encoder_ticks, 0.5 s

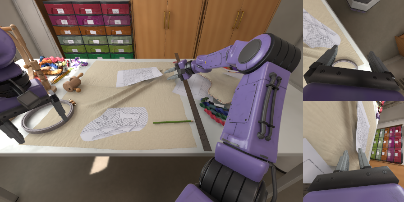R joints 166 44 -39 81 63 -53 4, 535 -623 807, 83 20 -53, 52 8 85, 30. L joints 148 -6 44 68 14 -102 75, 493 -24 900, 0 0 -100, 0 100 0, 94. Torso joints 463. Camera 110 -60 1190, 55 -55 -64, -71 -71 0
3935,2547,1599,2974,2764,1441,2090,30,3732,1984,2547,2820,2206,884,2897,94,463

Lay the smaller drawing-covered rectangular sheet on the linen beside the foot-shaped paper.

3851,2535,1646,2938,2816,1442,2083,30,3732,1983,2547,2818,2207,882,2898,94,462
